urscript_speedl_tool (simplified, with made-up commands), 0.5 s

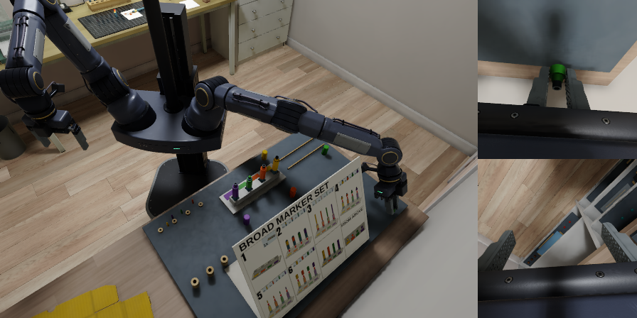R -516 648 564, 0 100 0, 100 0 -9, 110. L 529 836 456, 32 87 -38, 77 0 64, 20. Base. Camera 1726, 1 78 62, 100 -2 0

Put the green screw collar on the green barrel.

right: speedl(in_tool([0.000, 0.000, 0.000, 0.00, 0.00, 0.00]), a=5)
right: rq_move(0)
left: speedl(in_tool([0.113, -0.079, -0.142, -0.08, 0.01, -0.17]), a=5)
left: rq_move(216)
set_base([0.000, 0.000, 0.000])
